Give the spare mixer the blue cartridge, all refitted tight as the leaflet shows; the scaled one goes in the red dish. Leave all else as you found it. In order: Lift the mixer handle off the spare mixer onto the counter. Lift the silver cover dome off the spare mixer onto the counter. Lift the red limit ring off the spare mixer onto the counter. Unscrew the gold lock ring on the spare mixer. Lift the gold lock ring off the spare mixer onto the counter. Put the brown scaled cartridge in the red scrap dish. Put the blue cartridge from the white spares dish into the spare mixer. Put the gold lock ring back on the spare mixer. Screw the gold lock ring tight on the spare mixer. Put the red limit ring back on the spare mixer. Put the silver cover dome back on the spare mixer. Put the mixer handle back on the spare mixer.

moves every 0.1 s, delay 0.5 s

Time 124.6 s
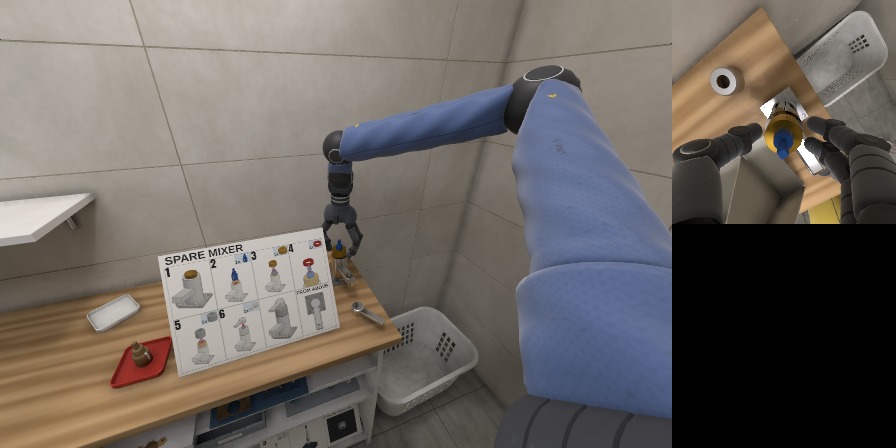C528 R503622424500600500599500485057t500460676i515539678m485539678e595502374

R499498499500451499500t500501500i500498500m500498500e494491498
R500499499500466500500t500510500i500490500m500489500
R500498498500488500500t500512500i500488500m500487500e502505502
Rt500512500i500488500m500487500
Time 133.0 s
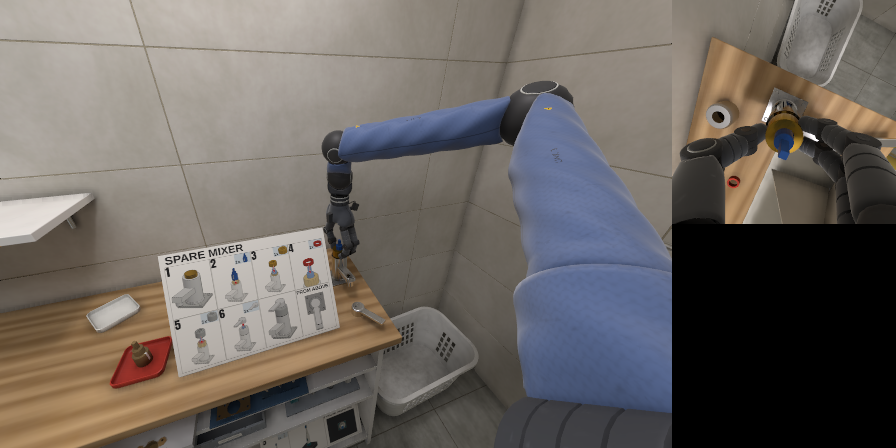C528 R504622424500600500556499417038t500468676i515527677m485529677e597509376

R499498499500547500500e501508502
R499498500501548501500
R499498500501549501500e503507501
R498498500501543500500t500525491i500482495m500479493
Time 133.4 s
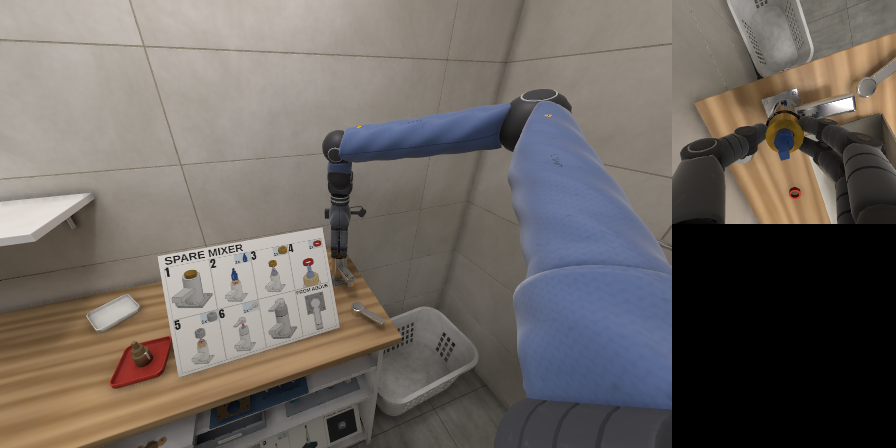C528 R504622424500600500487500401038t500468676i515528677m485529677e598512377

R497498501501525500500
R498499499500509500500
hold
hold
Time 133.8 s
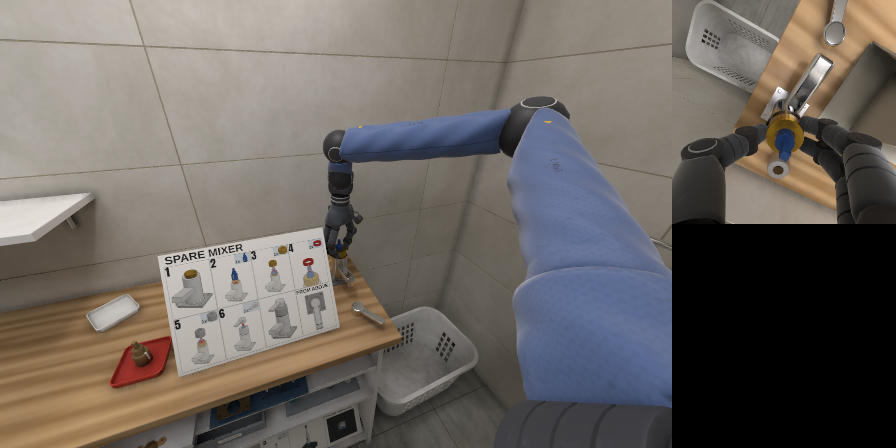C528 R504622424500600500420499441038t500469676i515528677m485530678e600516378

R499499499501515500500e497490498
R499499499500527500500
R499499499500521500500e498497500
hold
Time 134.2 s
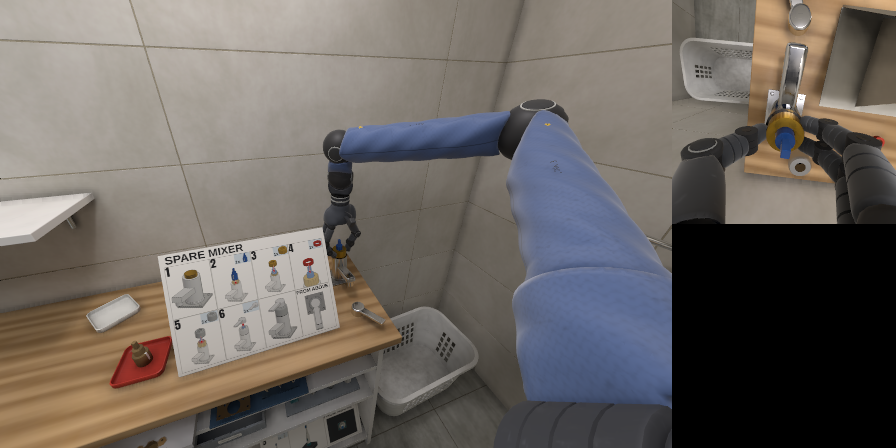C528 R504622424500600500409500458038t500469676i515529677m485528677e599516378

hold
hold
R499498501501502500500t500519494i500486496m500484496
R499497501t500507499i500495499m500494499
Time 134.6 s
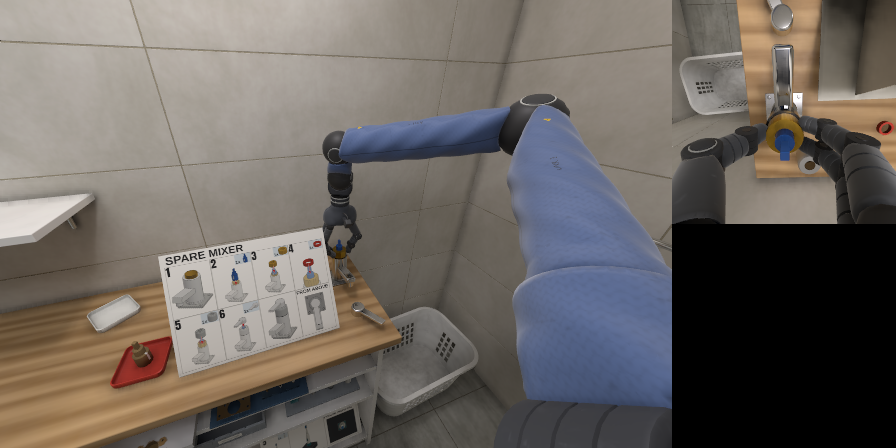C528 R504622424500600499402500479037t500469676i515527677m485529677e599514378

R499496501t500499500i500501500m500501500
R499495501t500498500i500502500m500502500e498493498
R499492500t500497500i500502500m500503500e497488496
R499488499t500497500i500503500m500504500e498488496
R500483498t500492500i500509500m500507500e499490496
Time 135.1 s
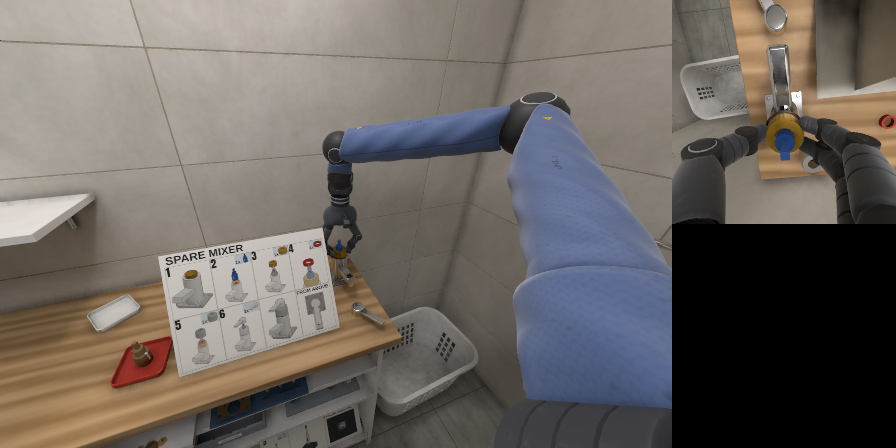C528 R504622424500600500402500482039t500468676i515528678m485530678e599513378

R500479498t500494500m500507500e500490496
R500477498t500496500i500506500
R499478498i500502500
R499485498
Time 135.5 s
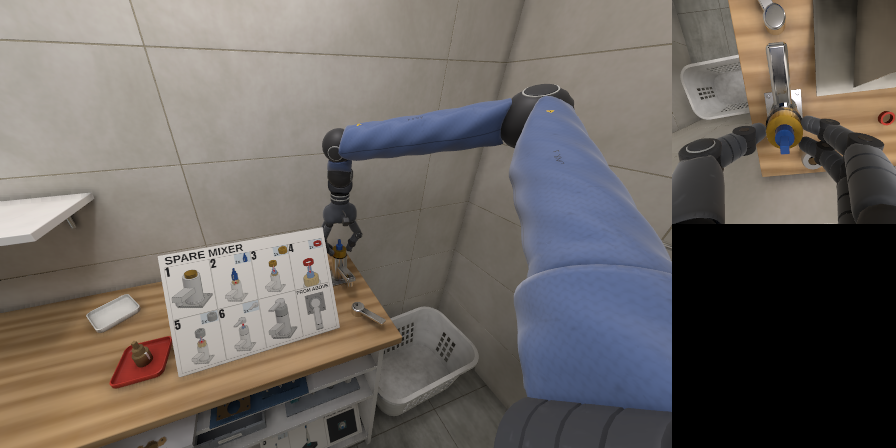C528 R503619424500600500401500483045t500465676i515532678m485532678e598508376

hold
R500499499
hold
hold
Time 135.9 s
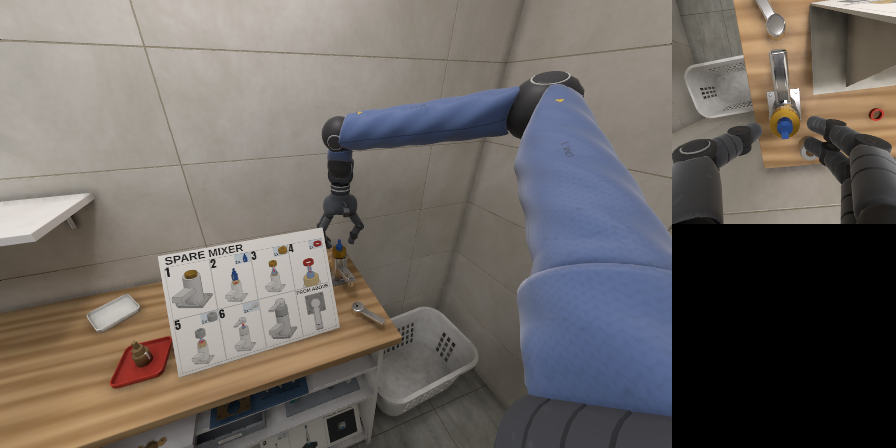C528 R503611424500600500401500483058t500459676i515539678m485539678e598504374

hold
Rt500497501i500503501m500503501
Rt500485504i500515503m500515503
Rt500471505i500533504m500533504
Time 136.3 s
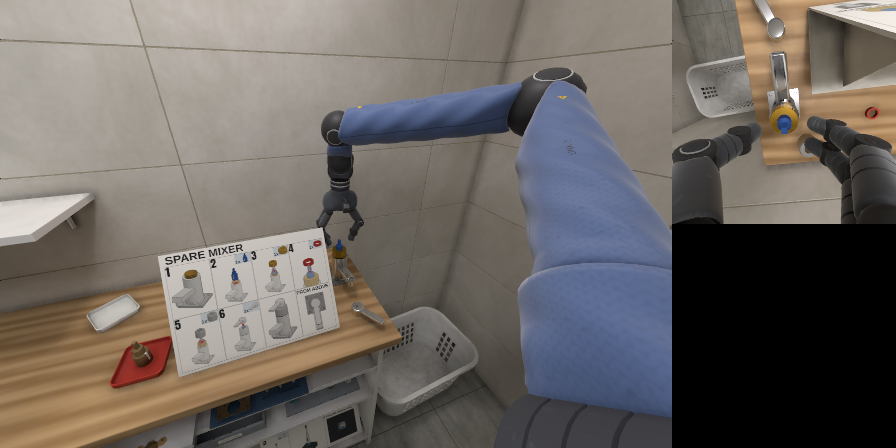C528 R503610424500600500401500483058t500459676i515539678m485539678e598504374

Rt500459501i500538501m500539501
Rt500463496i500536497m500536497
Rt500478496i500522496m500522496
Rt500489497
hold
Rt500498499
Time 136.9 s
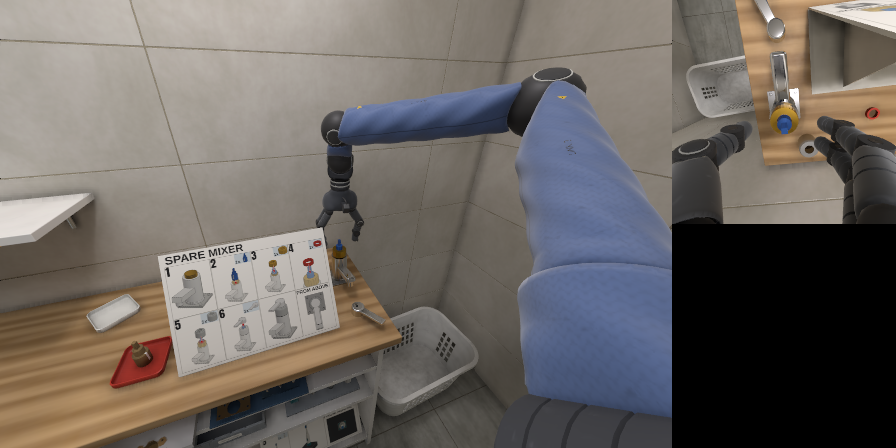C528 R503610424500600500401500483100t500439681i515561682m485561682e598504374

R495501502500493500500t500508499i500492499m500492499
R487507508500479500500t500512500i500489500m500489500
R480513512500466499500t500511499i500490499m500489499e475499509
R475515512501457499500t500509499i500490499m500489499e470497509
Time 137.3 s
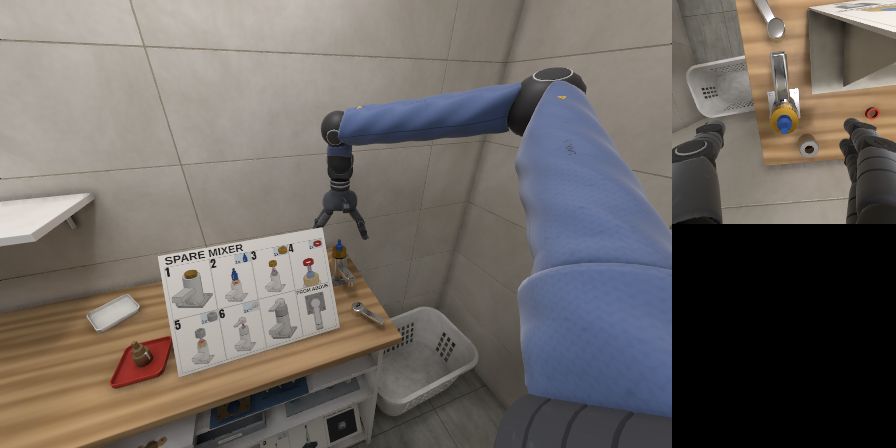C528 R503610424500600500401500483153t500408677i515590679m485590679e598504374

R473514508501453500500t500507500i500490500m500489500e471498509
R474514505501451500500t500507500i500489500m500488500e472498508
R474512503501451500500t500506500i500488500m500488500e472497506
R474512501501451500500t500507500i500489500m500488500e472497505
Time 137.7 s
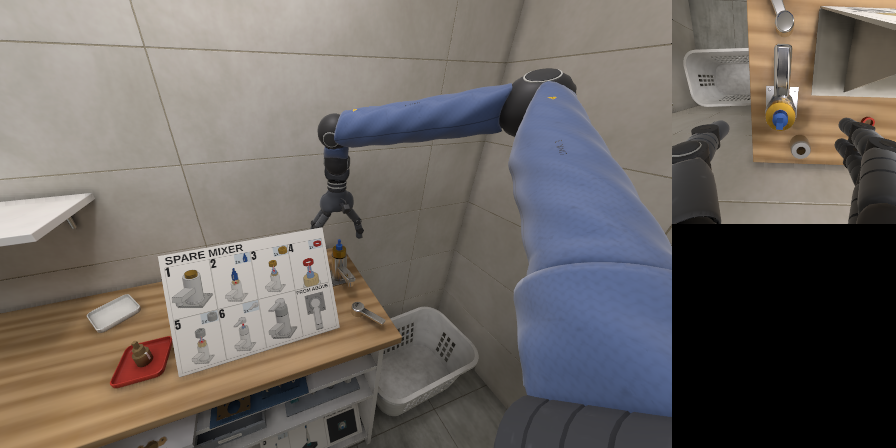C528 R499613427500600500410500456138t500419677i515579679m485579678e591503376

R474512500501451500500t500507500i500488500m500488500e472497505
R474512498500451500500t500508500i500488500m500488500e472497504
R473511496500451500500t500509500i500488500m500488499e471497503
R472511494501451500500t500509500i500488497m500488494e471496502
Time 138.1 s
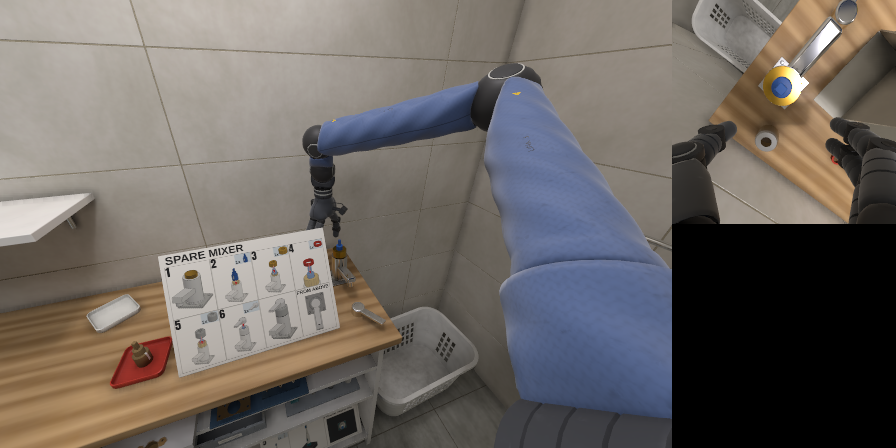C528 R488620431501600500463500407116t500428677i515567678m485565678e578501379

R471511492501451500500t500509500i500488491m500488489e469496501
R470512490500452500500t500509500i500488486m500487484e468497501
R468513488500452500500t500509500i500488485m500490488e472507505
R467513486501453501500t500511494i500496493m500497493e473510506
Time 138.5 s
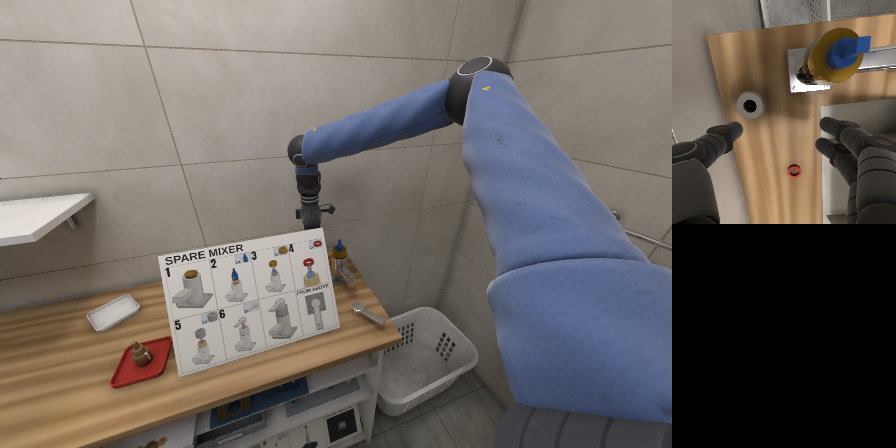C528 R476626430501600500536499407093t500437677i515552678m485551678e565498380

R465515483500454501500t500512489i500497495m500498497e474514507
R462516479500457500500t500512485i500499498e477528512
R463518478501463500500t500511489i500500499e483539516
R470518479501471500500t500509499i500495498m500495499e488540515
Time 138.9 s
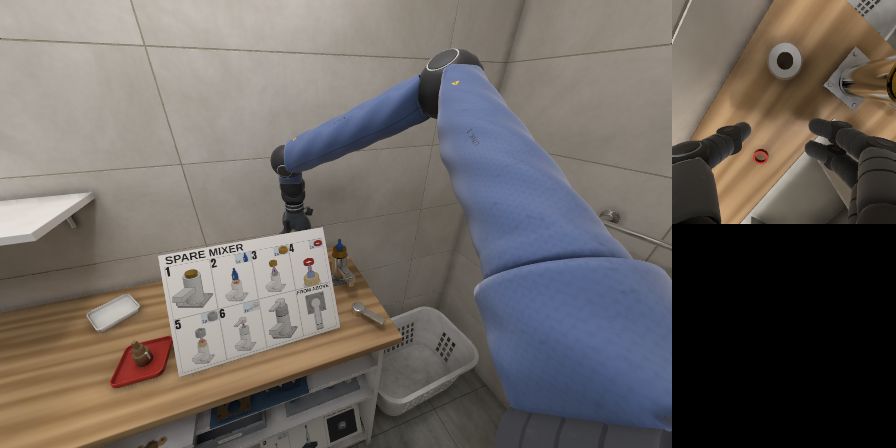C528 R463632427501600500589499455065t500448677i515536665m485534663e551497381

R480515485500482501500t500499501i500499500m500500501e492531511
R491513492500492501500t500500497e495521507
R498509497t500500497i500499500m500499500e498512504
R500505498500500500500t500507496i500494498m500494498e499509503
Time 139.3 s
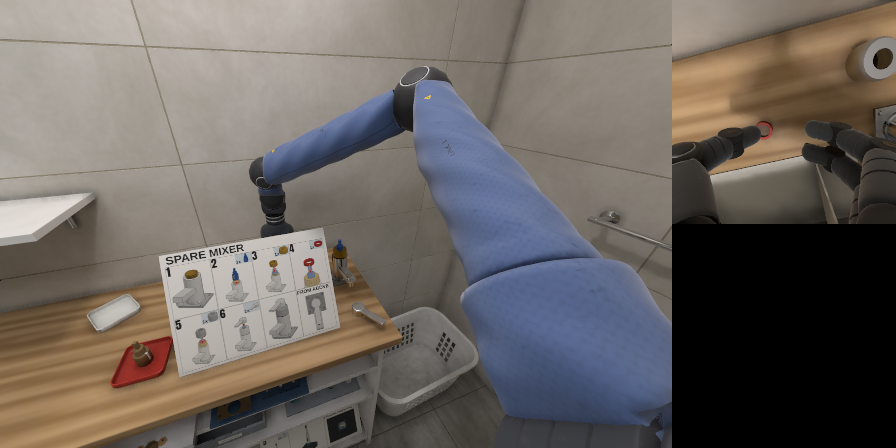C528 R448640419501600500598499517047t500463662i515533660m485533660e542506385

Rt500500498i500501500m500501500e498506502
R499500499
hold
Rt500499500
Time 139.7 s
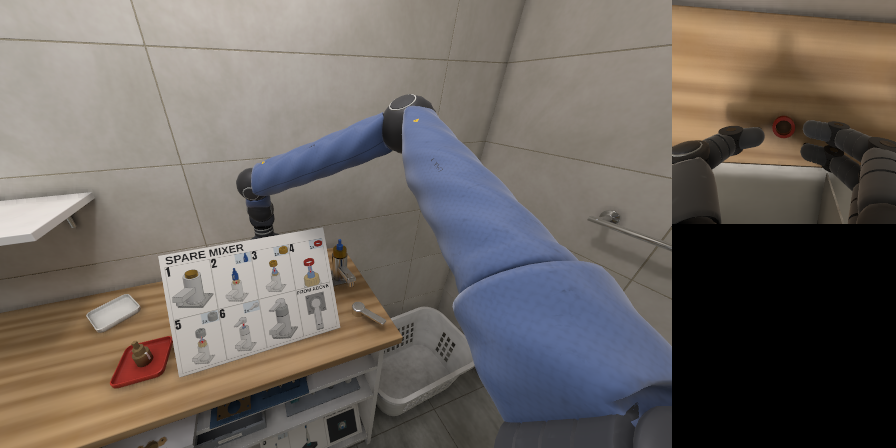C528 R443646415500600500594500534044t500466660i515531660m485532660e539515388

hold
R500498499
hold
hold
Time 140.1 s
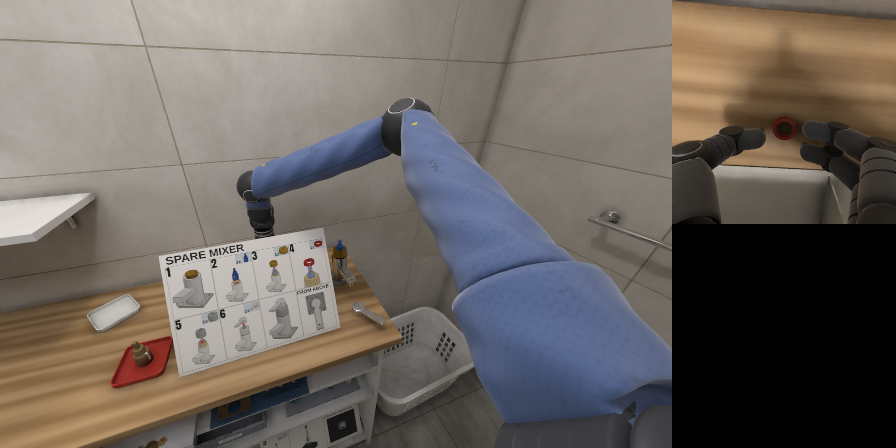C528 R443647415500600500594500534044t500466659i515532660m485532660e539516388

R501499499
hold
R500498499
hold
R499499499
R500505499
R500510499t500503500i500497500m500497500
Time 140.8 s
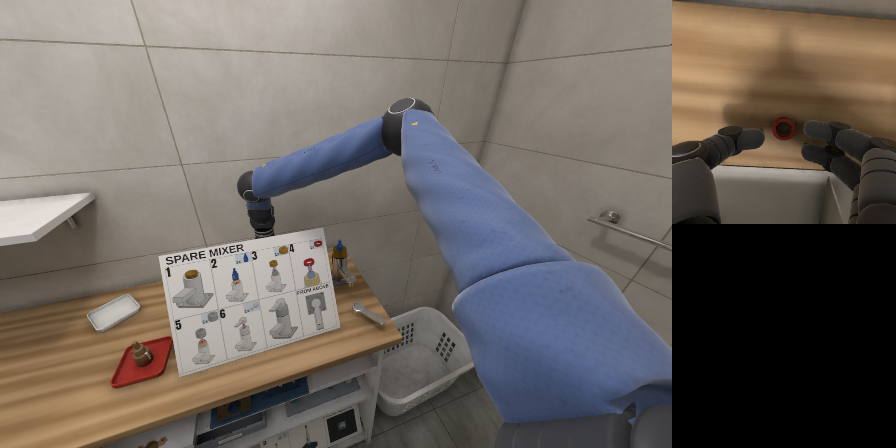C528 R443647415500600500594500534044t500466659i515532660m485532660e539516388

R500512499t500504499i500499499m500498499
R500510499t500503500i500498500m500498500
R500506499
R500502498m500499500
R500500498t500501500i500499500
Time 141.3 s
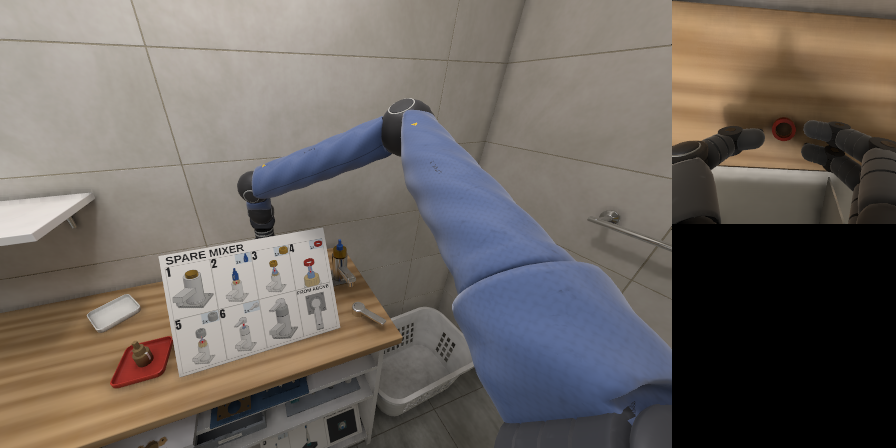C528 R443649415500600500594500534044t500466659i515532660m485532660e539517389

Rt500499500
Rt500503500i500497500m500497500
Rt500504500i500495500m500495500
hold
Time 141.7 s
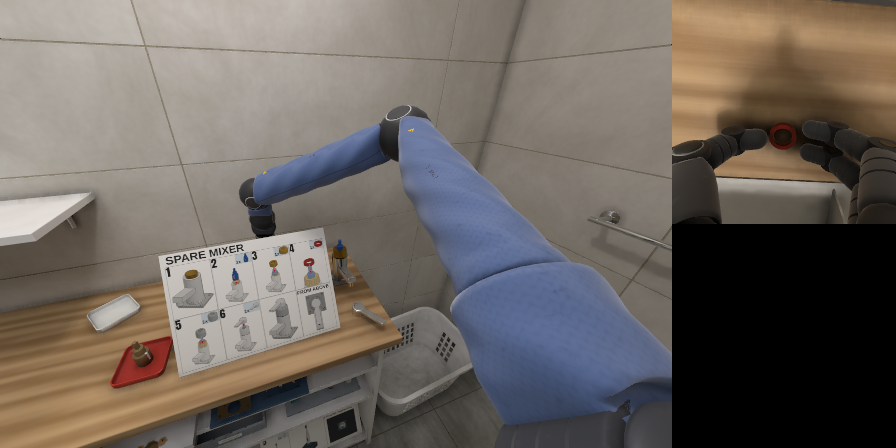C528 R443653415500600500594500534039t500469658i515530660m485530660e538519389

Rt500503500i500495500m500495500
Rt500503500i500495500m500495500
Ri500495500m500495500
Rt500503500i500495500m500495500
Rt500498500i500495500m500501500
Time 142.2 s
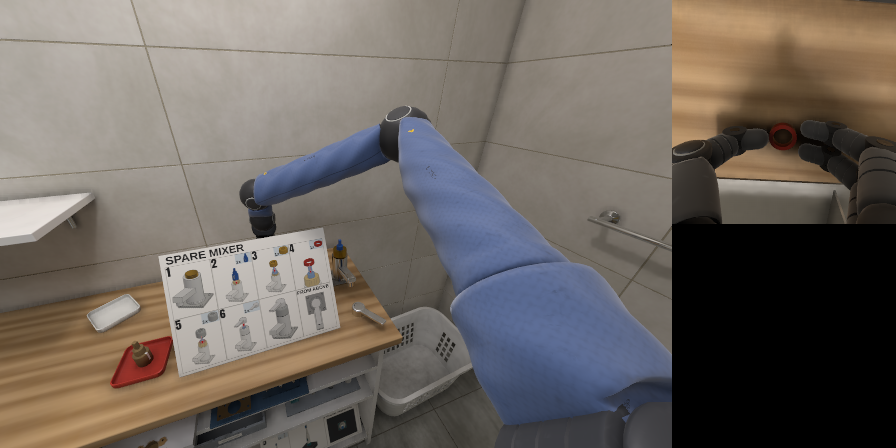C528 R443653415500600500594500534032t500472659i515527660m485527660e539520389

Rt500500499i500500501m500499499
Rt500502498i500499499m500498499
Ri500500499
R500496499i500499499
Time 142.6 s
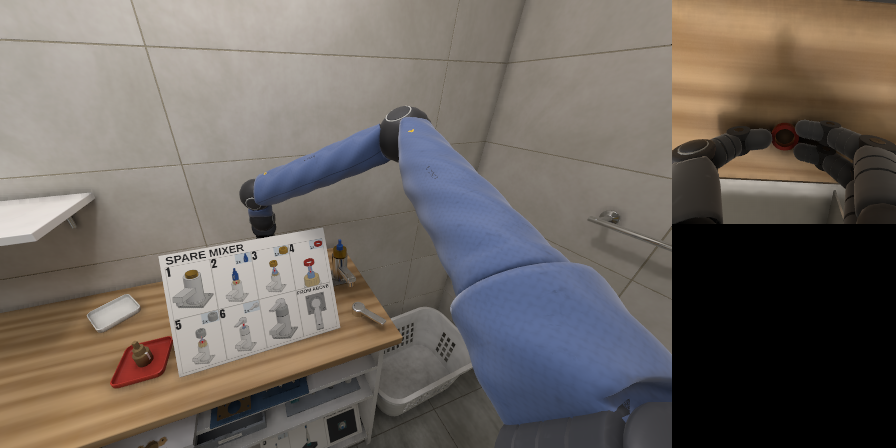C528 R443653415500600500594500534025t500475659i515521660m485522660e539520389

R500494499t500502500
R499489499m500497499
R500484499t500502500
R509475500i500498499
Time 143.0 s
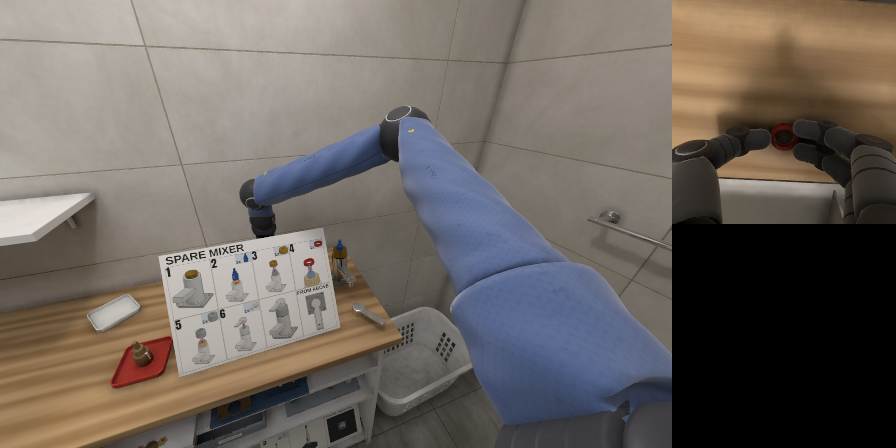C528 R443653415500600500594500534025t500474658i515520660m485522660e539520389

R519467501t500503499
R527463502e528480494
R532463503i500498500m500497499e530479492
R535465504
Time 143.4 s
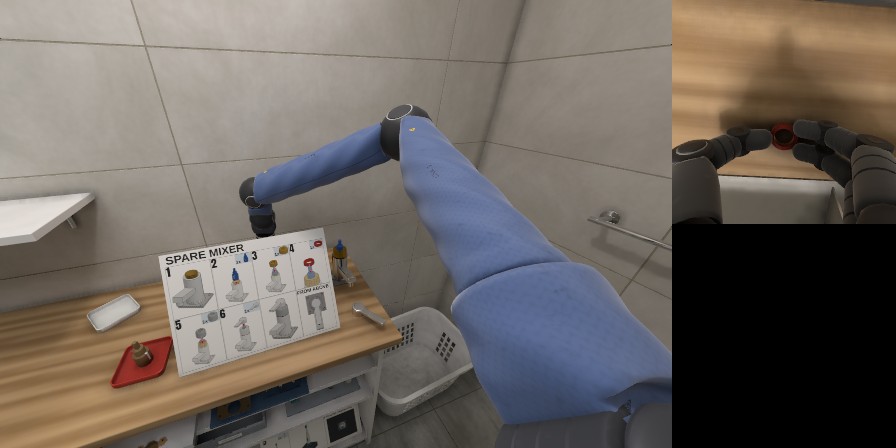C528 R443650415500600500594500534024t500475659i515520660m485521660e539517389

R535466504t500504499m500496499
R536467504i500498499
R537468504
R539469504m500496498
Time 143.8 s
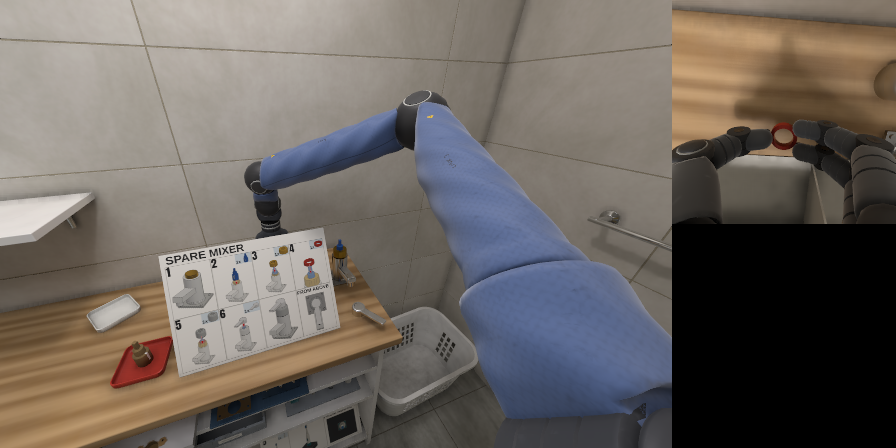C528 R452637417500600501594500534023t500475659i515519660m485521660e552508386

R540469504
R541471505500501499500e532490488
R541474505e532491487
R542478505e533495488
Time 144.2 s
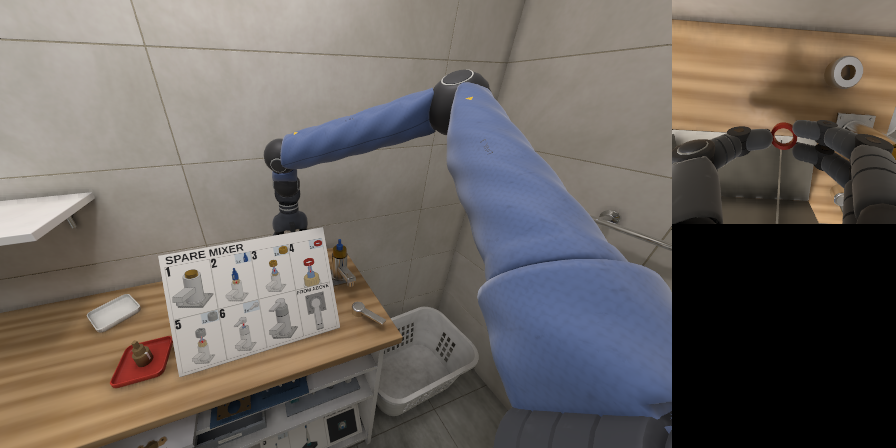C528 R468622419499600501594501534023t500475659i515519660m485521661e568502382

R543483505e533500489
R536497504e526505493
R524512502
R511518501
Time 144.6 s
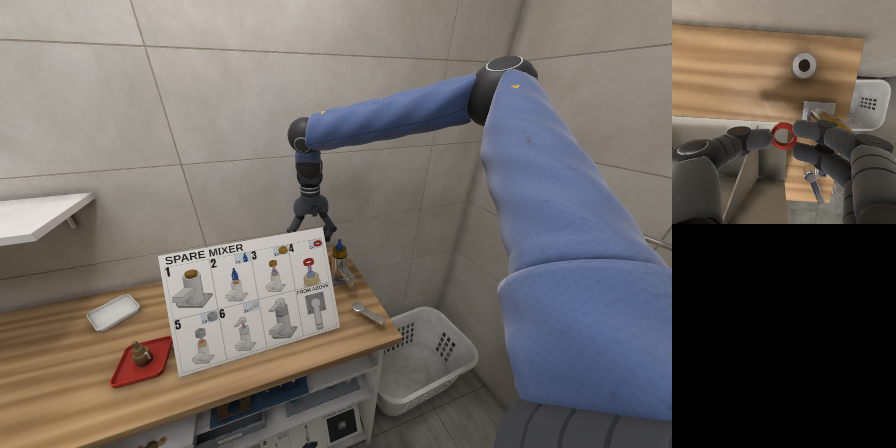C528 R485610421499600501594500533023t500475659i515519660m485521660e584497376

R503517500
R499512499
R499509498
R500505498
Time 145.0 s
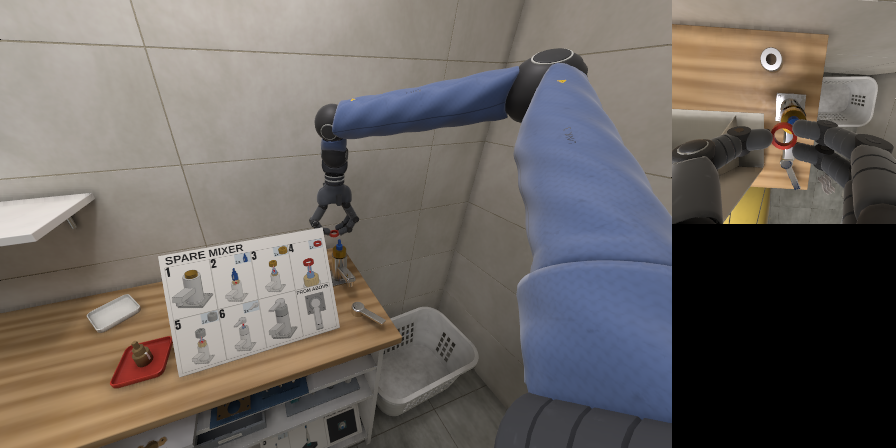C528 R501607424499600500594501533023t500475659i515519660m485521660e596499372

R500503498
hold
R499499499
hold
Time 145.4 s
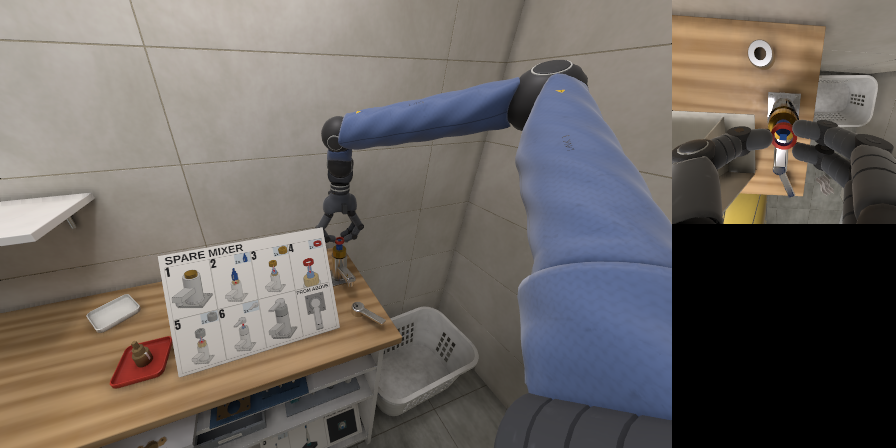C528 R503614424500600500594500533023t500475659i515519660m485521660e597502373

hold
R500499499
hold
hold
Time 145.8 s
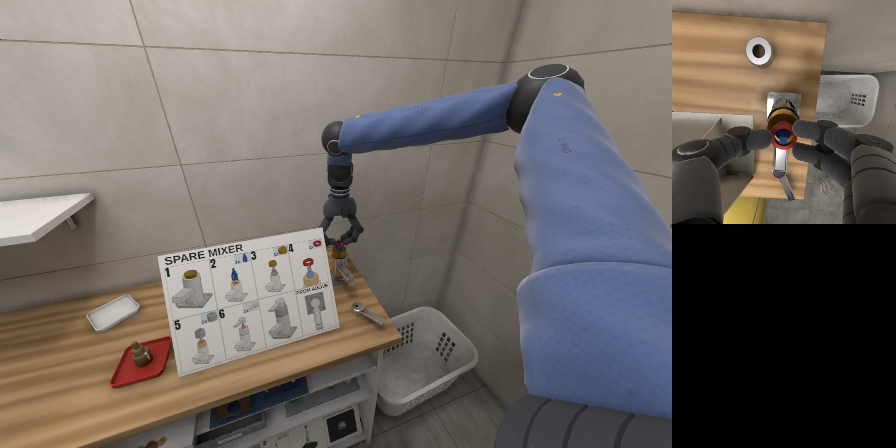C528 R503616424500600500594500533023t500475659i515519660m485521660e597502374

R499499498
hold
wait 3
R499499498
R499501498
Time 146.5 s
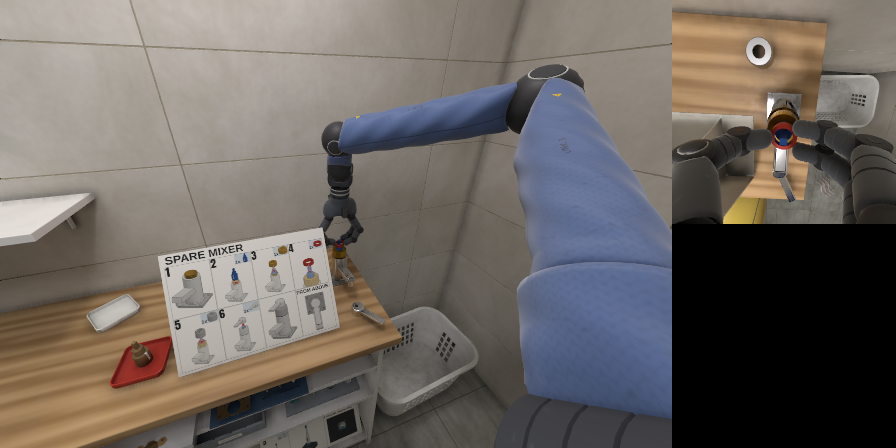C528 R503616424500600500594500533023t500475659i515519660m485521660e597503374

R499502499
R499505499
R499507498
R500505498t500504498i500499500
R499502498
R499500498
hold
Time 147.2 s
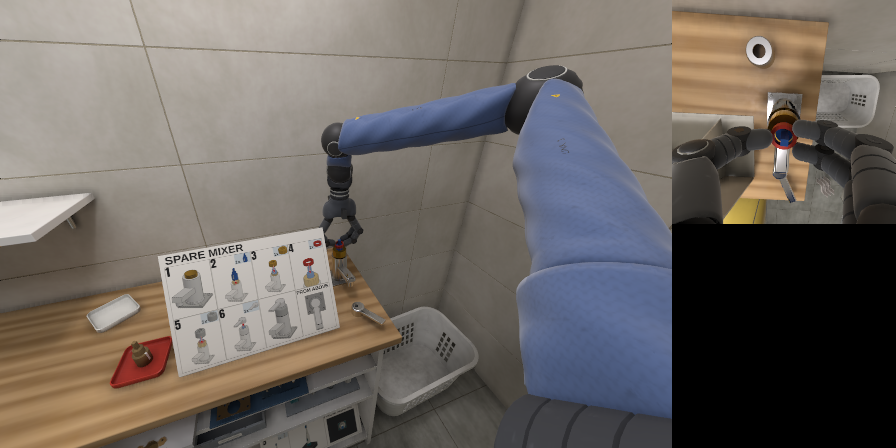C528 R503617424500600500594500533023t500475659i515519660m485521660e596503374

hold
Rt500500501i500501502m500497500
Rt500488512i500516513m500512512
Rt500461521i500543520m500540520
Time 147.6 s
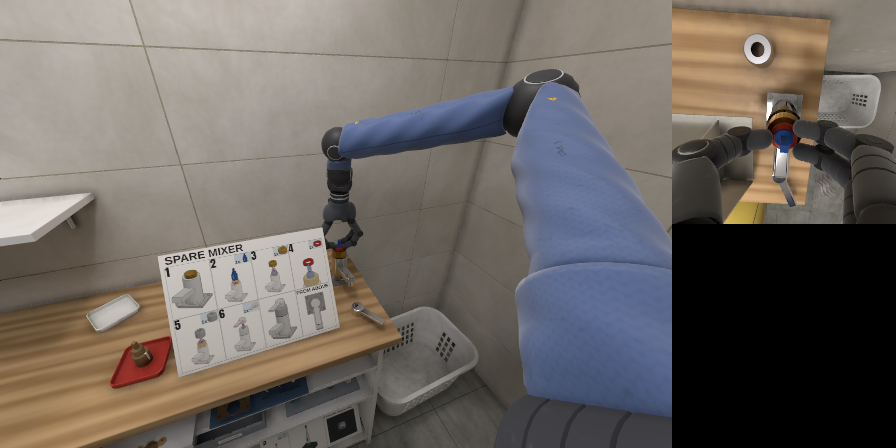C528 R503620424500600500594500533023t500476659i515520661m485522661e596504375

R500499499t500443517i500559516m500555517
Rt500450507i500560509m500554511
Ri500534498m500534499
Rt500487498i500515497m500514498
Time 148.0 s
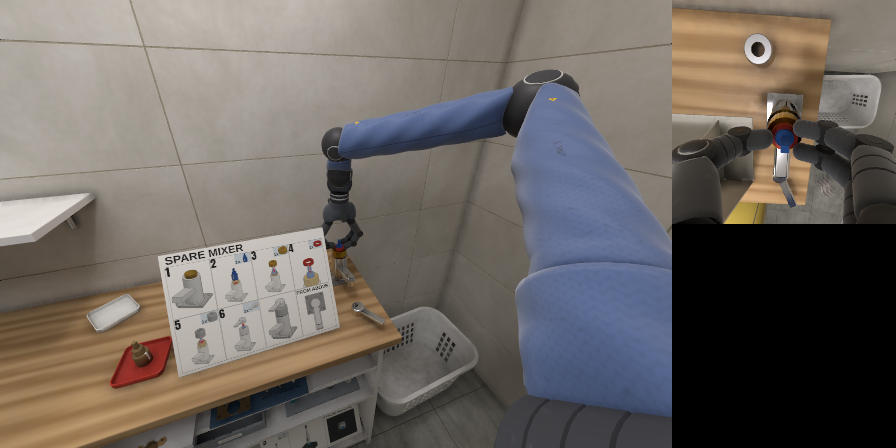C528 R503620424500600500594500533023t500476659i515520661m485522661e596504375

Rt500493498i500506498m500511497
hold
R499495498
R499491499t500498499
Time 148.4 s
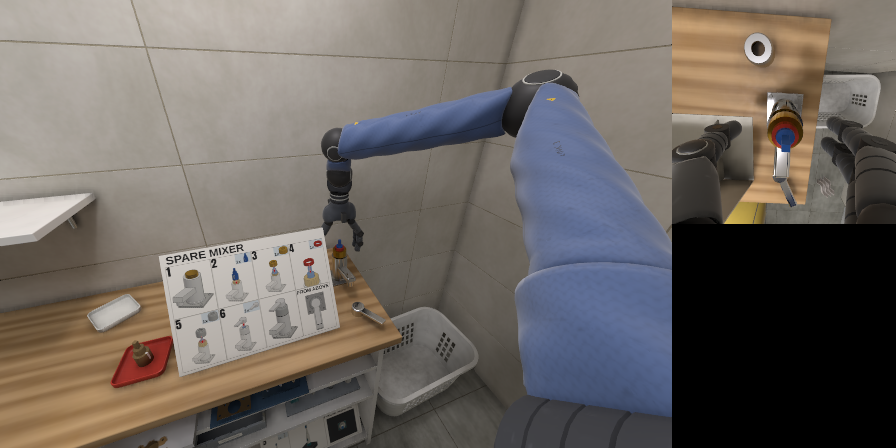C528 R503621424500600500594500533138t500418679i515581681m485576681e596505375

R500485499
R500480498e499491496
R497480501t500508500i500492500m500491500
R491483507501500500500t500512500i500488500m500488500
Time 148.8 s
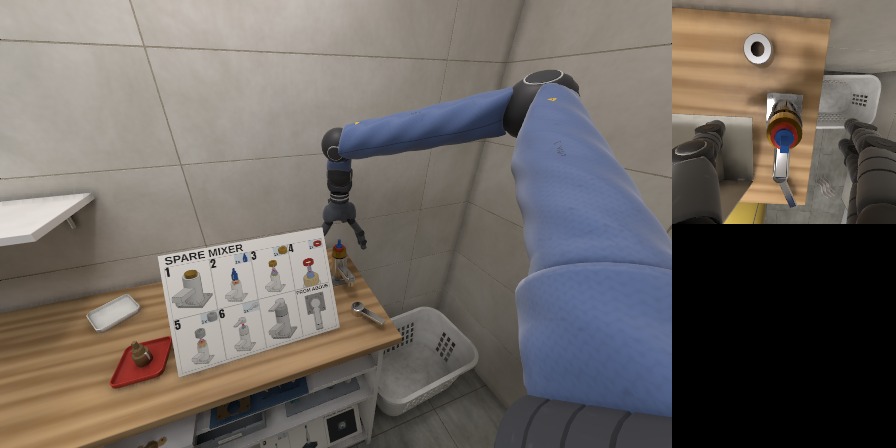C528 R503620424500600500594500533153t500409677i515590678m485590678e596504375

R486492513503500501500t500512500i500489500m500488500
R482502516505500502500t500509500i500489500m500489500
R481509517507500502500t500507500i500489500m500488500
R480511517508500503500t500506500i500489500m500488500
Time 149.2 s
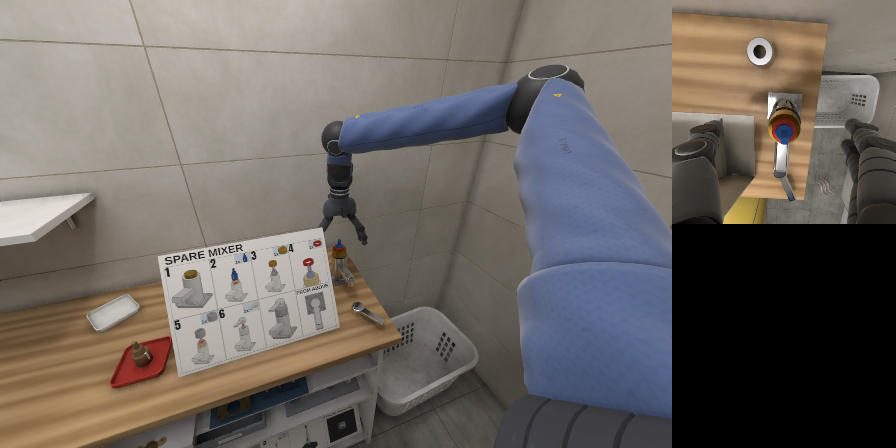C528 R503615424500600500594500533153t500408677i515590678m485590678e597502373

R481513517509500503500t500506500i500489500m500489500
R482514516510500503500t500507500i500489500m500488500
R482516515510500504500t500507500i500489500m500488500e501523510
R483517515510499504500t500508500i500489500m500488500e503526510
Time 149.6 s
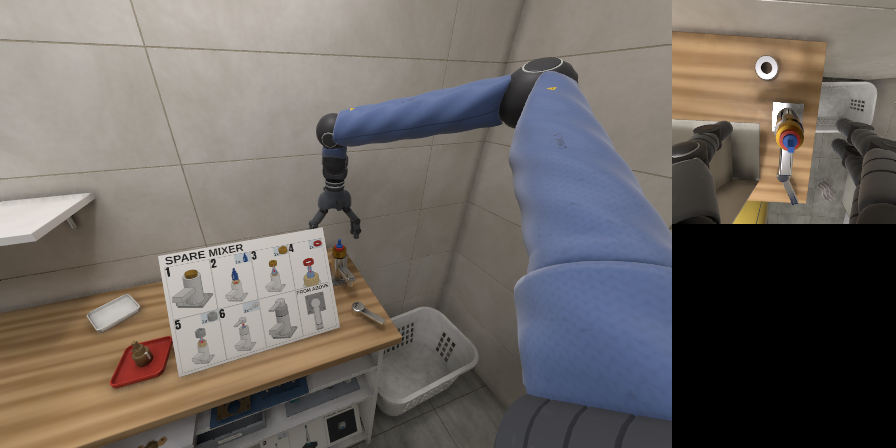C528 R498612429498600504594500533133t500421677i515577678m485576678e592500375

R485519514510499504500t500509500i500489500m500489500
R486519512508500503500t500509500i500490500m500495500e499521508
R488518509507500503500t500509500i500495500m500495500e501526509
R492517506505500502500t500509500i500496500e503526508
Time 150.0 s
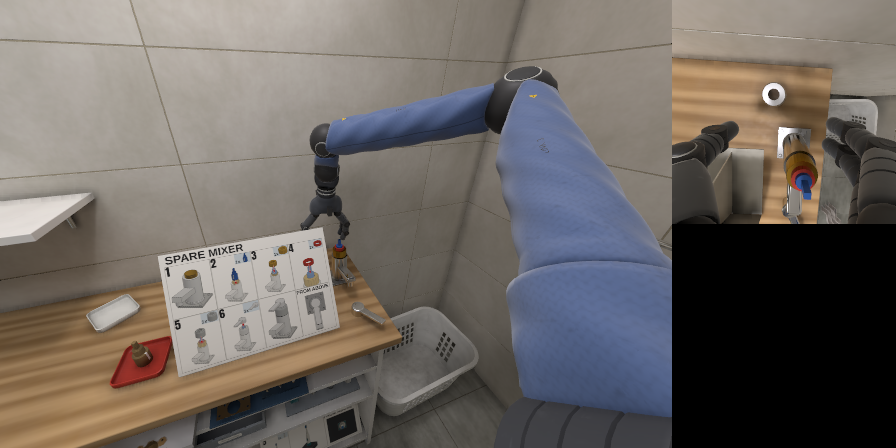C528 R489619438495598517594499533108t500430677i515561678m485560678e588506379

R497514502t500509500e502520506
R498511500502500501500t500499500i500497500m500498500e501514504
R499508499t500502499i500496499m500496499e501508502
R500505498i500500499m500499500
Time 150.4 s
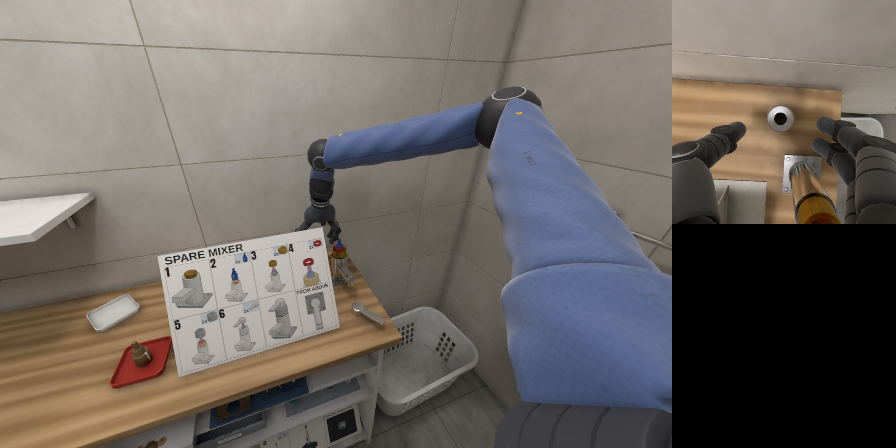C528 R482627445490595529594500534086t500441677i515549678m485549678e587515382

R500502498t500505500i500498500m500498500
Rt500503500i500502500m500502500
Rt500503500
hold
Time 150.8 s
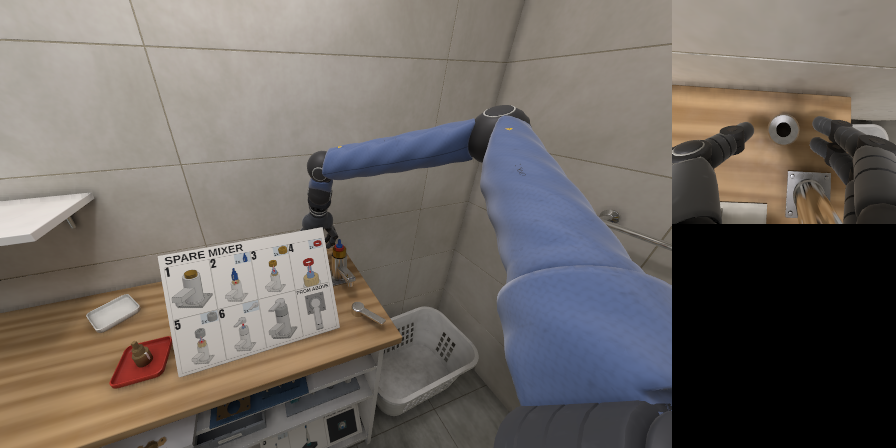C528 R480633447489594532594500533076t500448677i515547678m485547678e587520384

Rm500501500
hold
hold
hold
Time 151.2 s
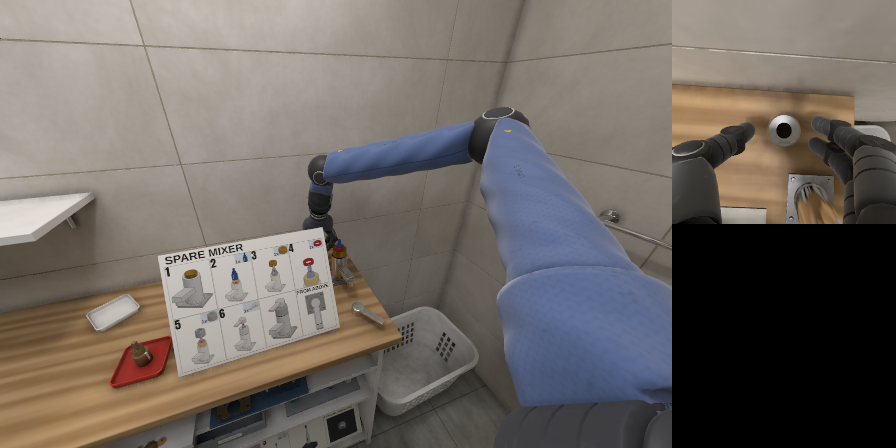C528 R481635447489594533594500533072t500451677i515545678m485545678e587520384

R499497498
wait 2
R500499499
R500500499
R500505499
R499511499
R499517500
R499520500t500504500i500496500m500496500
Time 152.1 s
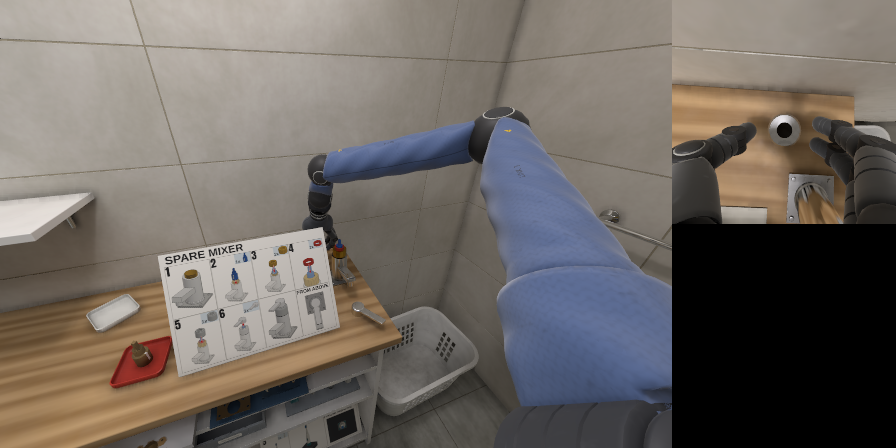C528 R480635446489594533594500533072t500452676i515546678m485546678e587520384

R500517499t500503500i500498500m500498500
R500511499t500506500i500496500m500496500
R499505499t500501500i500499500m500499500
Rt500505500i500496500m500496500
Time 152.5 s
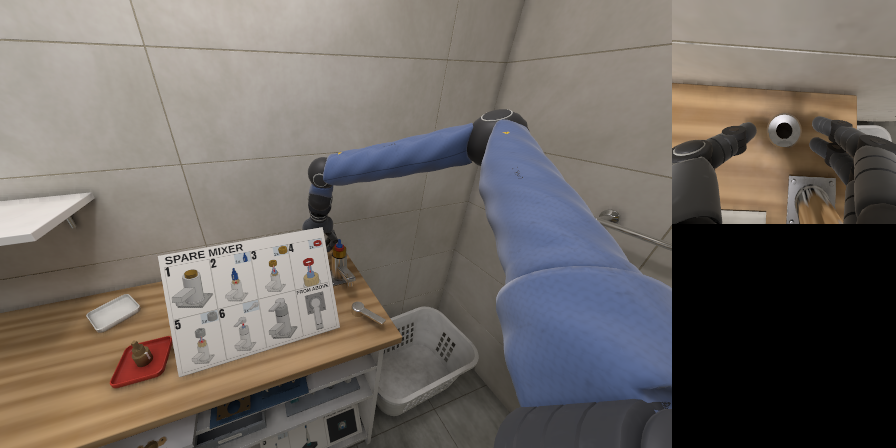C528 R480638447489594532594500533072t500452676i515546678m485546678e587522385

R500499498t500501500i500498500m500498500
R500499499t500504500i500498500m500498500
R500499499t500503500i500497500m500497500
Rt500505500i500489500m500489500
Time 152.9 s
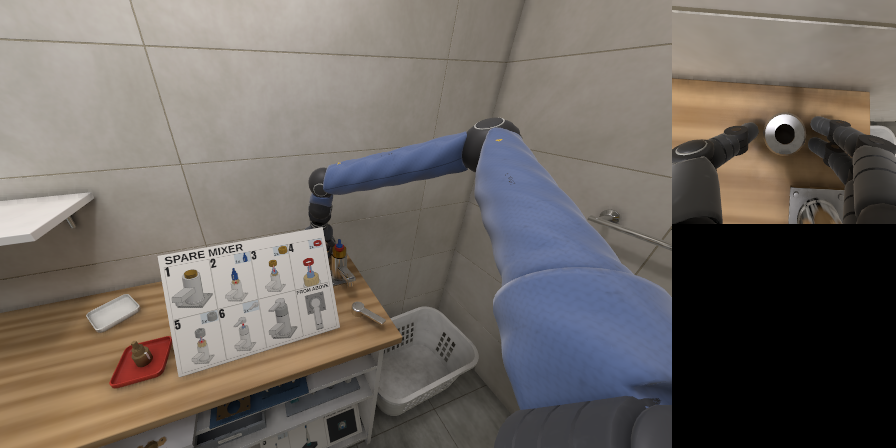C528 R480645447489594532594500533067t500455677i515544678m485544678e586526386

Rt500505500
Rt500505500i500495500m500495500
Rt500502500i500501500m500499500
Rt500506498i500498499m500497499
